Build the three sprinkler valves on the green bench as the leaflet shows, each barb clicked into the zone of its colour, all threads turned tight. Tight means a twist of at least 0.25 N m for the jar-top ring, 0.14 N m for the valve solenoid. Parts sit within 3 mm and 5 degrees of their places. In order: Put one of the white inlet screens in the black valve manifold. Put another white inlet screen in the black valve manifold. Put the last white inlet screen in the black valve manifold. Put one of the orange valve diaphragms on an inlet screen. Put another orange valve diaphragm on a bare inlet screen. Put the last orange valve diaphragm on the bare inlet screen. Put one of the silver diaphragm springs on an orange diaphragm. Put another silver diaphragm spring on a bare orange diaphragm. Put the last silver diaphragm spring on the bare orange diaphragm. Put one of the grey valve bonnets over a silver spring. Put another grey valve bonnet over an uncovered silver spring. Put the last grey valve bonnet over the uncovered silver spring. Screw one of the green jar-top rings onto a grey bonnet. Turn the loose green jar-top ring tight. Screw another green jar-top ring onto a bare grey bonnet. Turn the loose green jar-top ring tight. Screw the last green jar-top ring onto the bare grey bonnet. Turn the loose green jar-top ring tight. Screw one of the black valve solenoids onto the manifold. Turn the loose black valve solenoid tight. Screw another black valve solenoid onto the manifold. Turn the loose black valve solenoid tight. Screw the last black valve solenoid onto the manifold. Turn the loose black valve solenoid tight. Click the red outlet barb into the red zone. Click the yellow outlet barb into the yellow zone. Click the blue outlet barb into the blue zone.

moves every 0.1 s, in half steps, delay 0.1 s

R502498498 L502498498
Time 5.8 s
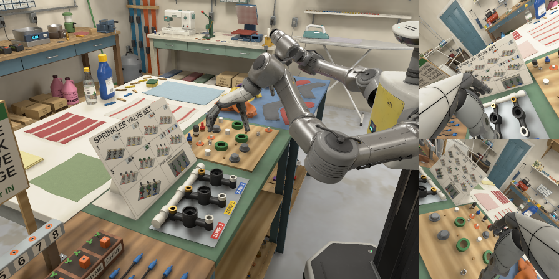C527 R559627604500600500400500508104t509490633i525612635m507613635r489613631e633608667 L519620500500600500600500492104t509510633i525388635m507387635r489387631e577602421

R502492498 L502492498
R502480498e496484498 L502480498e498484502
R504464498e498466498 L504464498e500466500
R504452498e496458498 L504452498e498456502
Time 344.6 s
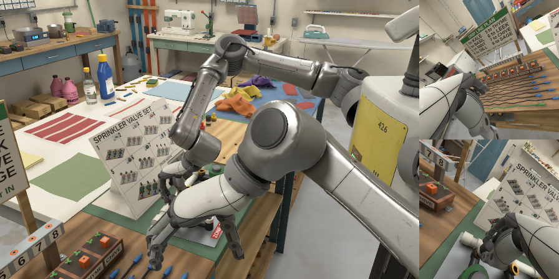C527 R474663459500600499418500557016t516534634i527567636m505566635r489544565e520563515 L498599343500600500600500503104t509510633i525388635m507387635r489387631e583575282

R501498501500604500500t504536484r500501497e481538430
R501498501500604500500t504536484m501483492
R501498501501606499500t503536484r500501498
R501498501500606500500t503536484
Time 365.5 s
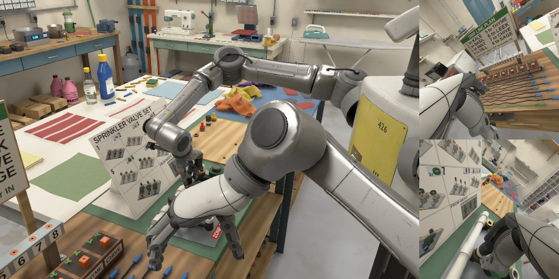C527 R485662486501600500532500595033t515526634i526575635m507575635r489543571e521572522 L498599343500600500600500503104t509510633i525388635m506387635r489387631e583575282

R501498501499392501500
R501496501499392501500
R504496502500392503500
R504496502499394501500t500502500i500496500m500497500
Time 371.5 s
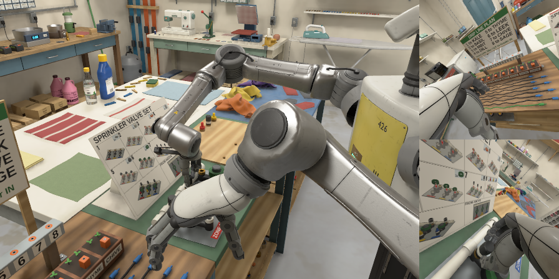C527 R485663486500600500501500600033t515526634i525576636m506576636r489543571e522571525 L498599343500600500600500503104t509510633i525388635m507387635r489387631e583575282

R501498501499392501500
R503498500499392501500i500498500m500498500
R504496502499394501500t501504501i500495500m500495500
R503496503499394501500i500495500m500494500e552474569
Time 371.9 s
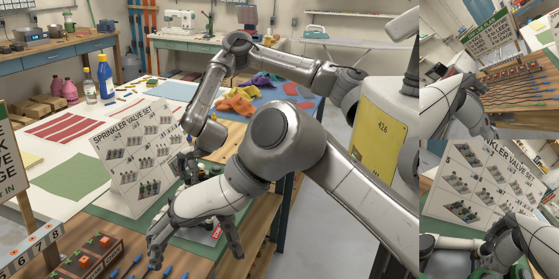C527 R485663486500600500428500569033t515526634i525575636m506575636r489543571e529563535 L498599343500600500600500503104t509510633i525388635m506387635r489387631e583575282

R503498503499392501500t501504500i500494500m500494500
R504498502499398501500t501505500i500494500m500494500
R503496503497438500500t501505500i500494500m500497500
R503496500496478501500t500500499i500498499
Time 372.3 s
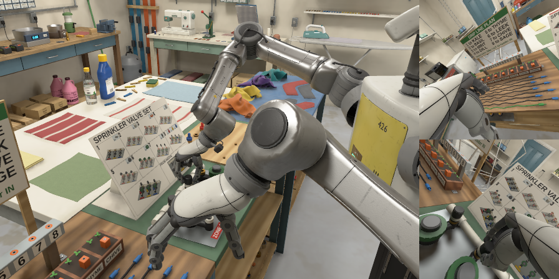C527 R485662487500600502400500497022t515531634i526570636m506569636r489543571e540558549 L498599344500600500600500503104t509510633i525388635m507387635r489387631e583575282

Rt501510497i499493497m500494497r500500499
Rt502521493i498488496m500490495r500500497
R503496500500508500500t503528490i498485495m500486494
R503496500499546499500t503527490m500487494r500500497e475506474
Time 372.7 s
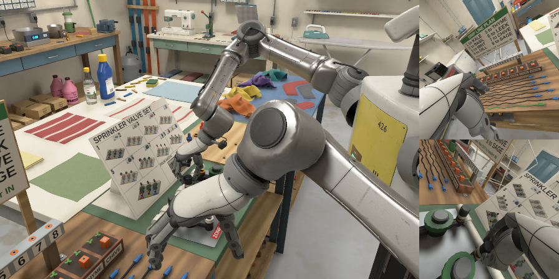C527 R485663487500600500401500487019t516532634i526568635m506567635r489543570e542557551 L498599344500600500600500503104t509510633i525388635m507387635r489387631e583575282

R504498499499586499500t503527490i497484495m500486494r500500497
R503498497500604500500t503526490m499486494r500500497
R501498499501608501500t503526490r500500497e441526423
R501498499503608500500t503527490r500501497
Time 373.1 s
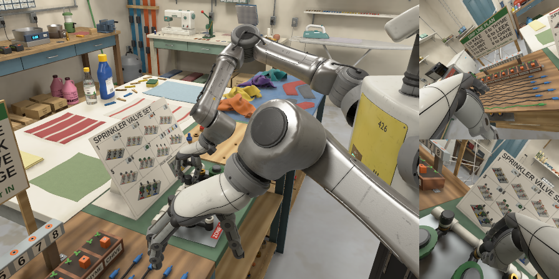C527 R485663487500600499413501549018t516533634i526568636m507567635r489543566e531562539 L498599344500600500600500503104t509510633i525388635m507387635r489387631e583575282

R501498499501608499500t503527490m500487494r500501497
R503498500501610499500t503527490r500501497
R501498501500608500500t503527490
R501498501500608500500t503527490r500501498
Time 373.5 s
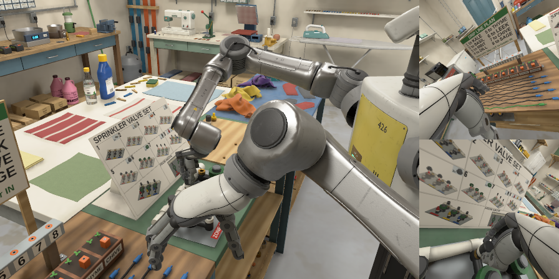C527 R485663486500600499467501594018t516533634i526568636m507566635r489544563e524568529 L498599343500600500600500503104t509510633i525388635m507387635r489387631e583575282

R501498501501608499500t503528489
R501498501501608499500t503527490r500502499e487540474
R503498503500606500500t503527490e492524483
R503498503499606501500t503527490
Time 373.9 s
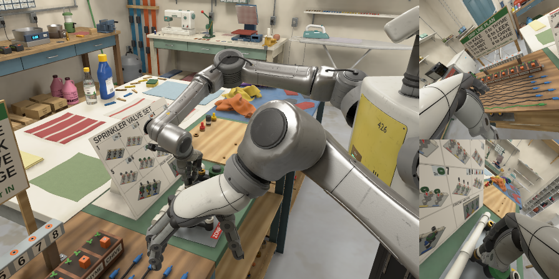C527 R485663486500600500547500588018t516533634i526568636m507567635r489546561e521577523 L498599343500600500600500503104t509510633i525388635m507387635r489387631e583575282

R503498503500608500500t503528489
R503498503500608500500t503528489e508536523
R504498504499608501500t503528489
R504498504499608501500t503528490
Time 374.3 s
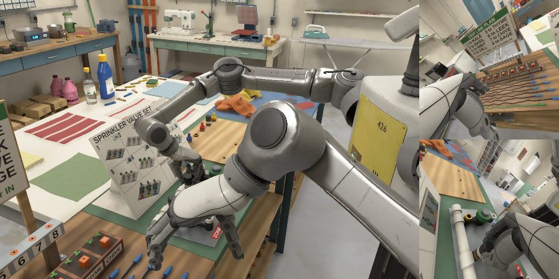C527 R485663486500600501596500527018t516533634i526567636m507566635r489547560e521583525 L498600344500600500600500503104t509510633i525388635m507387635r489387631e583575282

R504498504499608501500t503528490
R504498504499608501500t503528490i498486495
R504498504497608500500t503528490
R506498503497608500500t503528489
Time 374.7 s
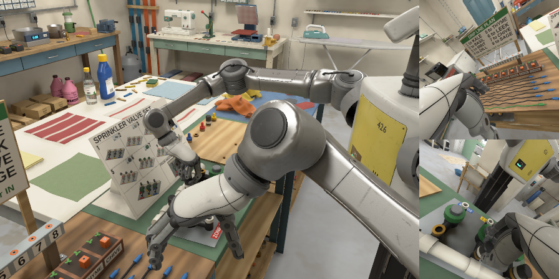C527 R485663486500600501585501448018t516532634i526567636m507566635r489547560e529588539 L498599344500600500600500503104t509510633i525388635m507387635r489387631e583575282

R506498503499608501500t503529489
R506498503499608501500t503528489
R507498504496600501500t502522493i497490497m499491496
R507496502496564501500t501508498i499497499m500497499
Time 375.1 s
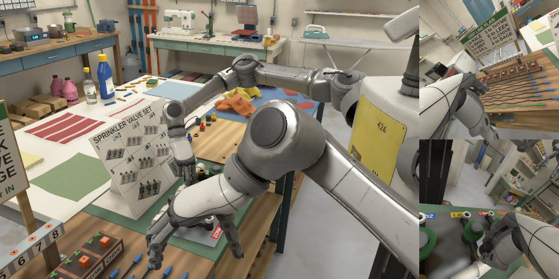C527 R485663486500600502520502402018t516532634i527567635m507566635r489547560e542586557 L498599344500600500600500503104t509510633i525388635m507387635r489387631e583575282

R507496502499524501500t500499500i501500500m501500500
R506498500i501500500m501500500
R506498500500494500500t500499500m500500499
R506498500500454500500t500499500i499501500m500501500
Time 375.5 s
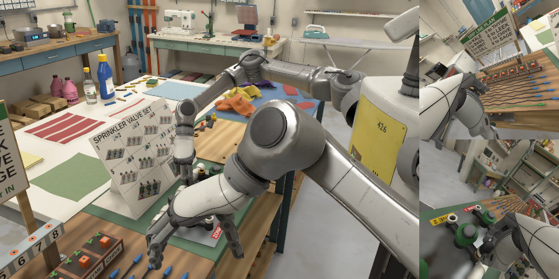C527 R485663487500600500492500400021t515531634i527568636m507568636r489547560e547584561 L498599344500600500600500503104t509510633i525388635m507387635r489387631e583575282

R504498502500414500500t500497499i499503499m500502499
R503500500500396500500t499494499i499507499m500506499r500499503
R500500500500392500500t499496500m500507499r500499506
R499498499501392499500r500499506
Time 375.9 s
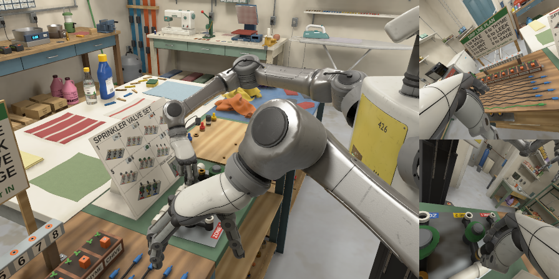C527 R485663487500600500544500410027t515528634i526571635m507571635r489546561e539588553 L498599344500600500600500503104t509510633i525388635m507387635r489387631e583575282

R501498499503392500500m500501500r500499506
R503496497503392500500t500501500r500498505
R501496499503392500500
R503498500504392502500r500499502
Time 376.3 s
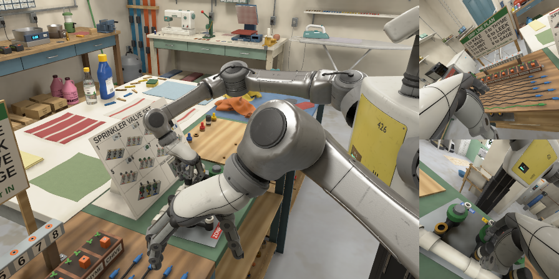C527 R485663486500600498598500481034t514526634i526575635m507576635r489544570e524588532 L498599344500600500600500503104t509510633i525388635m507387635r489387631e583575282

R503498500504392502500e469466438
R501498501504392502500r500500501
R501498501503392500500
R501498501503392500500
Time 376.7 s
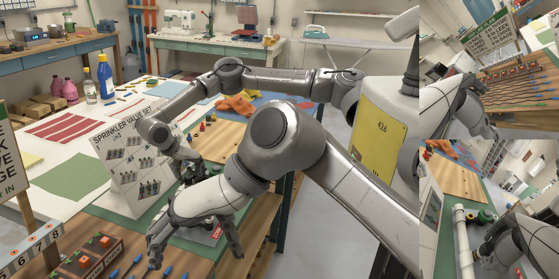C527 R485663486500600499586501550033t515526634i526575635m507575635r489543571e521582524 L498599343500600500600500503104t509510633i525388635m507387635r489387631e583575282

R501498501501392501500
R501498501501392501500
R503496503501392501500
R503496503501392501500e516452523
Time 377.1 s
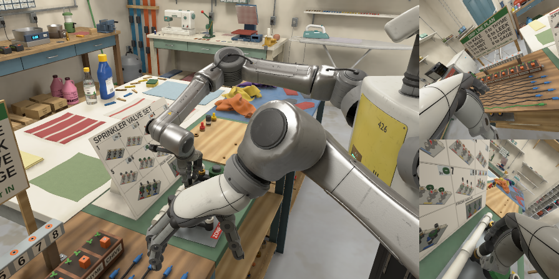C527 R485663486500600500522500598033t515526634i526575635m507575635r489544571e521573523 L498599343500600500600500503104t509510633i525388635m507387635r489387631e583575282

R501498501500392500500
R501498501499394501500
R503498503499394501500t500501500m500499500
R503498503499394501500t501504500i500496500m500496500
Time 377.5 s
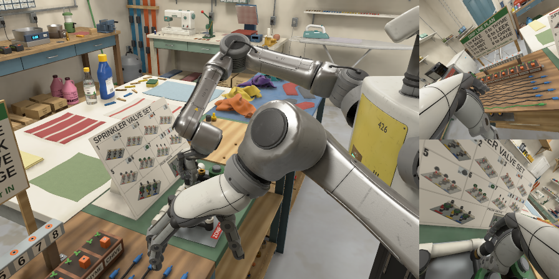C527 R485663486500600500443500582033t515526634i526575635m507575635r489544571e526564531 L498599343500600500600500503104t509510633i525388635m506387635r489387631e583575282

R503498503499392501500e550472568
R503498503499392501500t501504500m500496500
R504496502497400500500t500503500i499496500m500496500
R503496503496440501500t500503500m500496500
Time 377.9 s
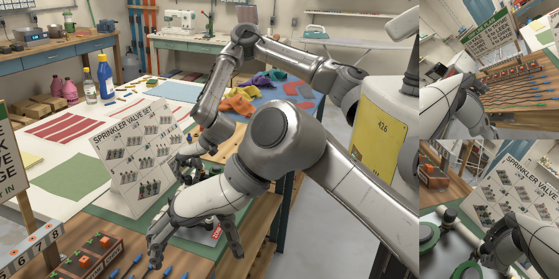C527 R485663486500600501401500515025t515530634i526572635m507571635r489544571e537558545 L498599344500600500600500503104t509510633i525388635m507387635r489387631e583575282

R501496501496480501500t500503500i500496500m500501500
Rt500499500i500501500m499500500
Rt501509498i499496499m500495498r500500499
Rt502519494i498491497m500490496r500500497
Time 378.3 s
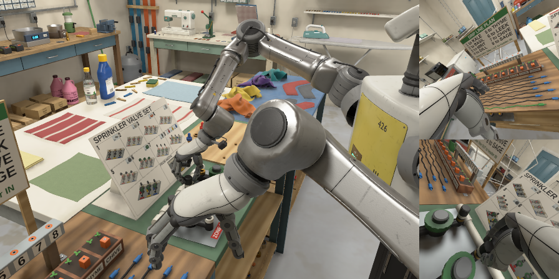C527 R485663487500600500401500487023t515531634i526570635m507571635r489544571e541556550 L498599344500600500600500503104t509510633i525388635m507387635r489387631e583575282

Rt502519494
R503498500500524500500t502523492i499489497m499489496r500500497
R503498500500566500500t502524491i499488496m499488495r500500497e466514464
R501498499500594500500t502526490i498487496m499487495r500500497
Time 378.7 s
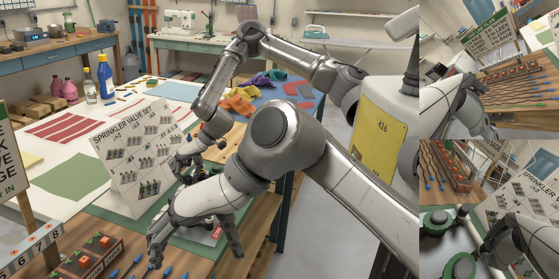C527 R485663487500600500400500502019t516534633i526569635m507569635r489544568e538558547 L498599344500600500600500503104t509510633i525388635m507387635r489387631e583575282

R501498499500602500500t503529488i497485495m499486494r500500497
R500498500503604500500t503532486i497484494m499484493r500500497e445526428
R501498501503606500500t503532486r500501497
R501498501501604499500t503532486r500501497
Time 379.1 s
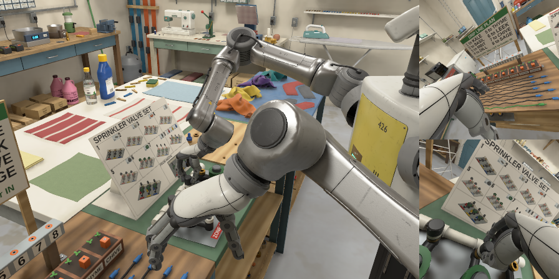C527 R485663486500600499423501563018t516534633i525568635m506568634r489544565e530562537 L498599343500600500600500503104t509510633i525388635m507387635r489387631e583575282

R501498501501604499500t503532486
R503498503501604499500t503532486r500501498e470538448
R503498503500604500500t503532486
R503498503500604500500t503532486r499501499
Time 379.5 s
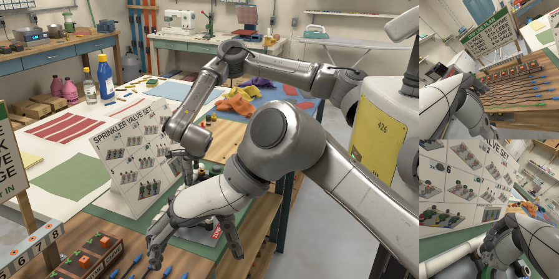C527 R485663486500600500491500600017t516534633i525568635m506567634r489545561e522569525 L498599343500600500600500503104t509510633i525388635m507387635r489387631e583575282

R504498504500604500500t503532486r499501499
R504498504500602500500t502532486
R506498503500602500500t502532486m500486494
R506500503500604500500t502532486
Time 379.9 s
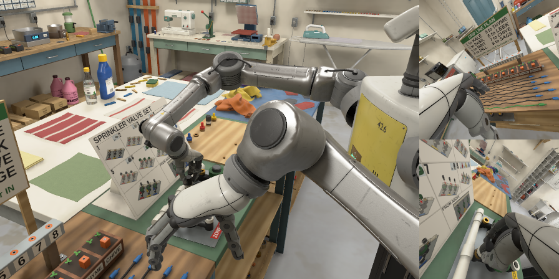C527 R485663486500600500565500576017t516534634i525568635m506567634r488546560e520579522 L498599343500600500600500503104t509510633i525388635m507387635r489387631e583575282

R506498503499604499500t502532486
R506498503497602500500t502533486
R506500503499602501500t502533486
R506498503499604501500t502533486
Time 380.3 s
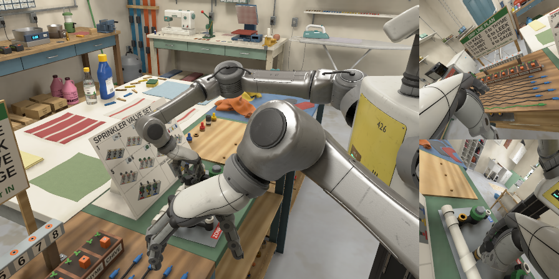C527 R485663486500600501600500498017t516534634i525568635m506567634r488546560e524589531 L498599344500600500600500503104t509510633i525388635m507387635r489387631e584575282

R507498502499604501500t502533486e536512568
R507498502497594500500t502533486
R507498502497578500500t502533486
R506498500497564500500t502533486
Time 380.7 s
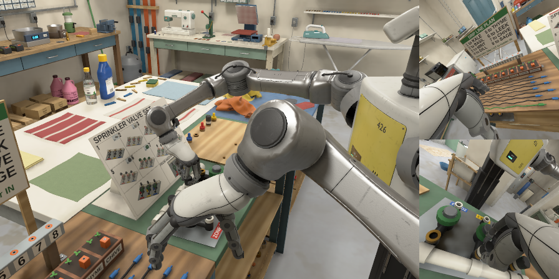C527 R485663487500600501578500437017t516533634i525568635m505567634r488546560e531590543 L498599344500600500600500503104t509510633i525388635m507387635r489387631e583575282

R506498500499556501500t502533486
R506498500499542501500t502533486
R506498500497520500500t501533486
Rt501533486i498485495
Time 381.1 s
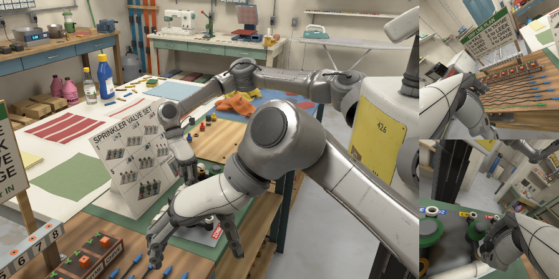C527 R485663487500600500545500411018t516533634i525568635m506567635r488546560e538590552 L498599344500600500600500503104t509510633i525388635m506387635r489387631e583575282

R504498499500500500500t501533486
Rt501533486
R506498500500508500500t501533486
R506498500500520500500t501533486
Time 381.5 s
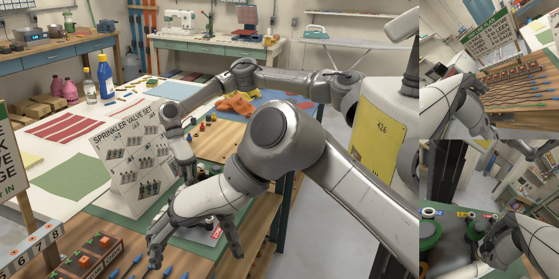C527 R485663487500600500543500410017t516534634i526568635m506567635r488546560e538590553 L498599344500600500600500503104t509510633i525388635m507387635r489387631e583575282

R506498500499528501500t501533486
R506498500499530501500t501533486
R506498500500524500500t501533486
R506498500500512500500t501533486
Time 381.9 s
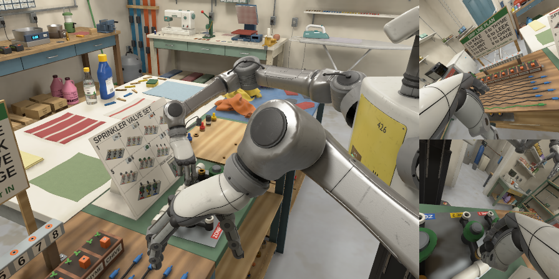C527 R485663487500600500526500403017t516534634i526567635m506567635r488546560e542589556 L498599344500600500600500503104t509510633i525388635m507387635r489387631e583575282

Rt501533486
R504498499t501533486
Rt501533486
R504498499501508501500t501533486
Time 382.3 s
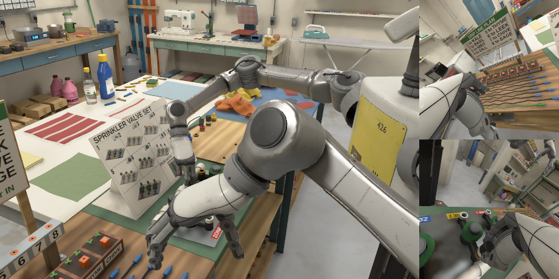C527 R485663487501600500521500402017t516534634i526567635m506568635r488546560e543589557 L498599344500600500600500503104t509510633i525388635m507387635r489387631e583575282

R504498499501522501500t501533485
R506498500499530501500t501533486
R506498500499532501500t501533486
R504498499500524500500t500533486
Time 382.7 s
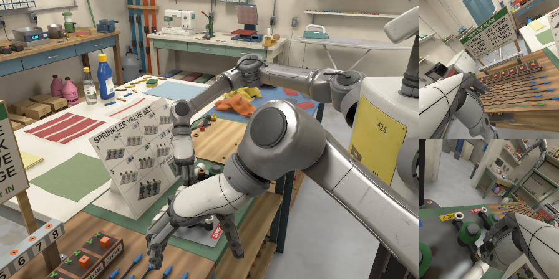C527 R485663487500600500505500400017t516534634i526567635m506568635r488546560e545588560 L498599344500600500600500503104t509510633i525388635m507387635r489387631e583575282

R504498499500512500500t500533486m500485493
Rt500533486
Rt500533486
Rt500533486
R504498499499510501500t500533486
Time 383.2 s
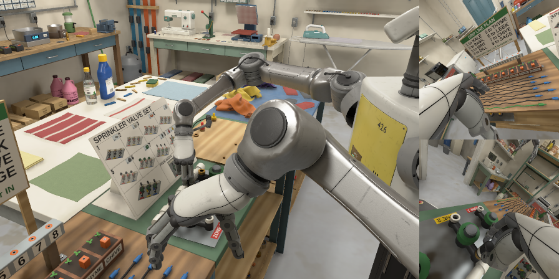C527 R485663487501600500498500400017t516534634i527567635m507568635r488546560e547587561 L498599344500600500600500503104t509510633i525388635m507387635r489387631e583575282

R504498499500522500500t500533486
R504498499501530501500t500533486
R503498500501532501500t500533486
R504498499499526501500t500533486
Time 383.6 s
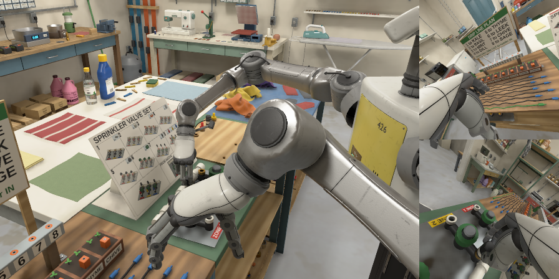C527 R485663487501600500485500401017t516534634i527566635m507569635r488546560e548585563 L498599344500600500600500503104t509510633i525388635m507387635r489387631e583575282

R504498499499514501500t501533486i496487495
Rt501533485
Rt500532485
Rt500532485
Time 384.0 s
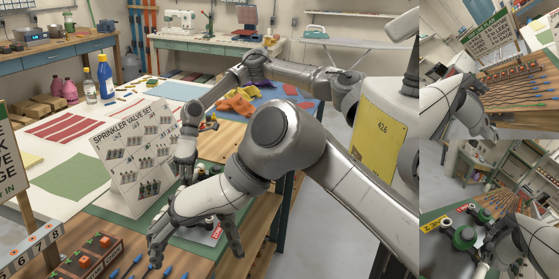C527 R485663487500600500474500403017t516534633i526566634m506569635r488546560e550584564 L498599344500600500600500503104t509510633i525388635m507387635r489387631e583575282

Rt500517495i499494498m500491497
Rt500500501i501500500m500499500
Ri500501500m500501500
Rt500500499
Rt500501499i499501500m500501500
Rt500500499i500501500m500501500
Rt499496500i500505500m500505500r500500501
Rt499494500i500508500m500506500r500498505
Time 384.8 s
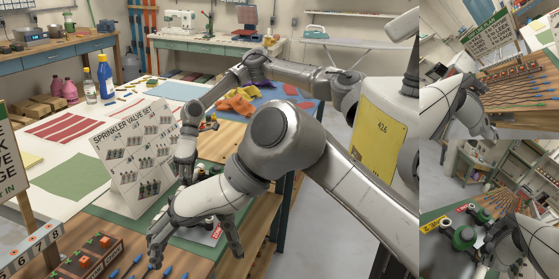C527 R485663487500600500474500404023t515531634i526568635m506571635r488546560e550583564 L498599344500600500600500503104t509510633i525388635m507387635r489387631e583575282

Rm500504500r501497507
Rt500498500i499503501m500501500r501497507
R501488501500484500500m500499500r501499506
R501474501500456500500r500500504
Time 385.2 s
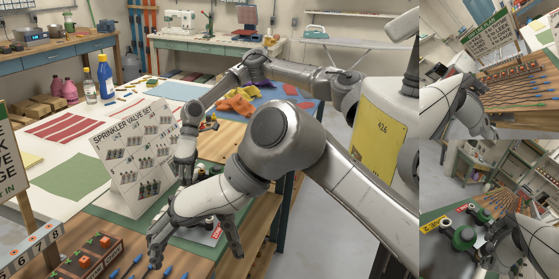C527 R485663487500600500475500403034t514525634i526576635m507576635r489543567e550583564 L498599344500600500600500503104t509510633i525388635m507387635r489387631e583575282

R500460500501430501500
R500448500501410501500
R503446509501400499500r500500501
R506450527501398499500e441486440
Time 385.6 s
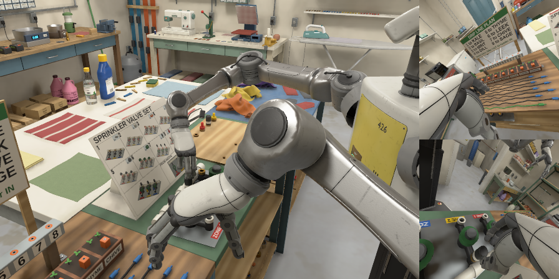C527 R485654487499600500532500405033t515526634i525575636m507575635r489543571e544585559 L498599344500600500600500503104t509510633i525388635m507387635r489387631e583575282

R508460555501402499500t500498501i500502500m500502500e456480451
R512476585503410497500
R514488602504420499500t500499500
R514492608504430499500
